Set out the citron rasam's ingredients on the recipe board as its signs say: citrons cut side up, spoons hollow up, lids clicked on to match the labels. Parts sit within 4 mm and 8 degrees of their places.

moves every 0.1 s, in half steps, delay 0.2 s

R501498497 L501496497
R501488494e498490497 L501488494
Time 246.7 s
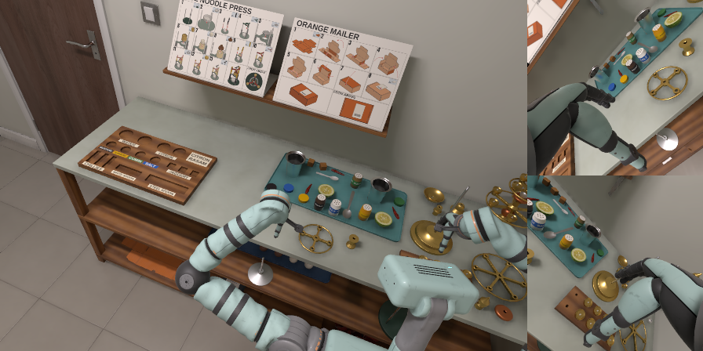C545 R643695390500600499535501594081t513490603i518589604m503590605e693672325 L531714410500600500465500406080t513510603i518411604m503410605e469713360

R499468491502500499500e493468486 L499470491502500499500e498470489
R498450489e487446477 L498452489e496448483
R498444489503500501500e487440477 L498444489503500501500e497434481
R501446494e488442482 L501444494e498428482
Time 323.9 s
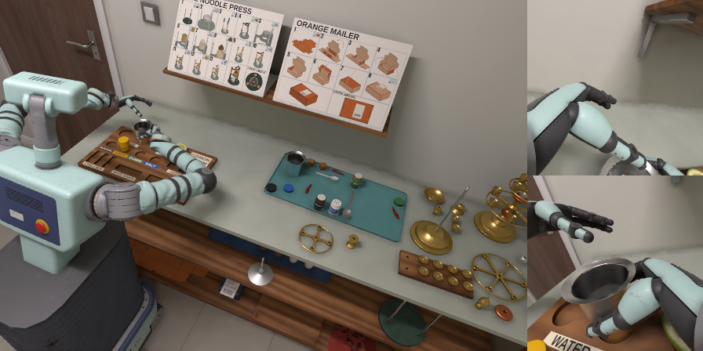C545 R387751555420549534536495593070t513494605i518577606m504576606e464730464 L393729568586548482480499402080t513509604i518415605m503413605e278713531

R537480480
R556472468497496492500t500500501
R567470461491490479500
R558476457486482464500i500499500e534358482
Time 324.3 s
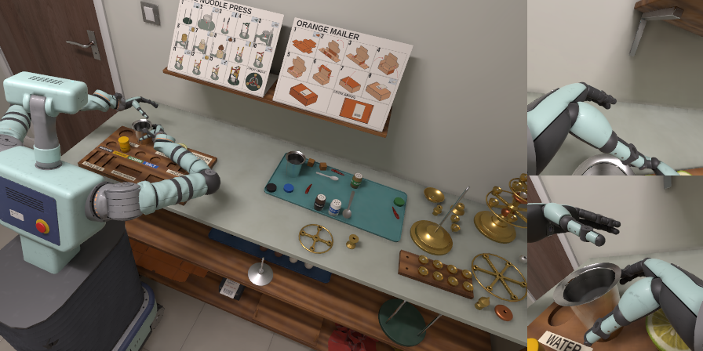C545 R395748551421551533535495593081t513490603i518588605m503588606e471724459 L395729567586548482480499402080t513509604i518415605m503413605e281714532

R544482457483478452500t500504501i500498501m500498500e509348496
R536486457483476444500t500509501i500492501m500492500
R532488458486474442500t500512501i500488501m500489500
R529488457488474441500i500488500m500489500
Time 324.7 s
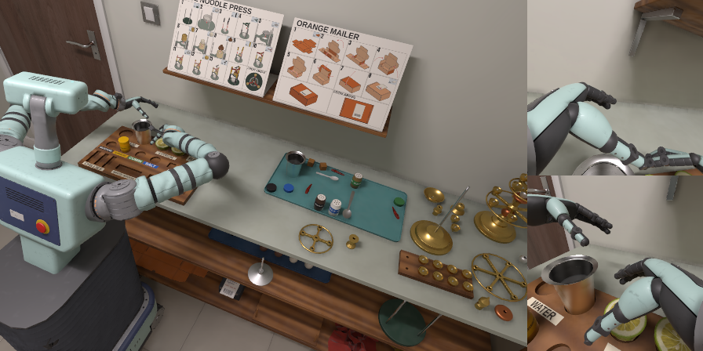C545 R406745542438577515519496598079t513493604i518585605m504586606e475695456 L395729567586548482480499402080t513509604i518415605m503413605e281714532

R528490455490474442500t500507499i500492499m500494499
R527492454493472442500t500504499i500498500m500495500
R527492454495474446500t500499500i500498500
R523492459499478455500t500510500i500491500m500493500
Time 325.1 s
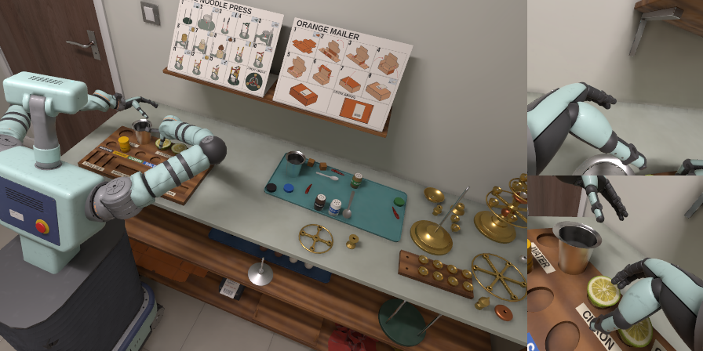C545 R414744532475597502498498600057t513505605i518573605m504575605e473681454 L395729567586548482480499402080t513509604i518415605m503413605e281714532

R519494466500484467500t500502500i500499500m500499500
R510496482500492481500t500514499i500493500m500496500
Rt500497500i500504500m500502500
R499498498m500501500
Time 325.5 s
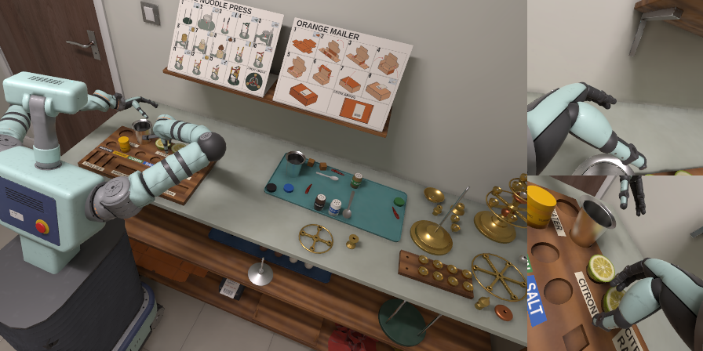C545 R419744525499600500486500599047t513510605i518569606m504571605e473677451 L395729567586548482480500402080t513509604i518415605m503413605e281714532

hold
hold
hold
hold
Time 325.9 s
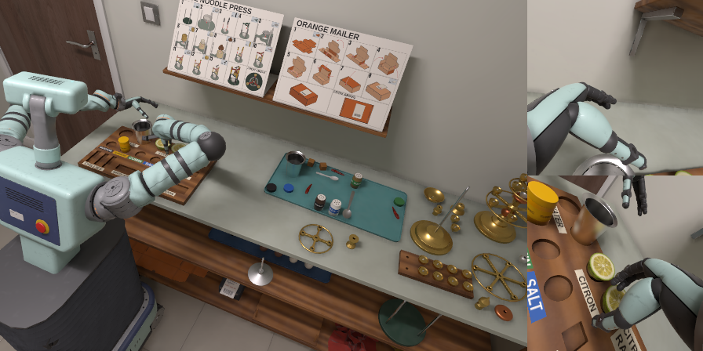C545 R419744525500600500486500599052t513507605i518572606m504572605e472677451 L395729567586548482480499402080t513509604i518415605m503413605e281714532

L497498499
R498498497
L498496497
hold
R499496498
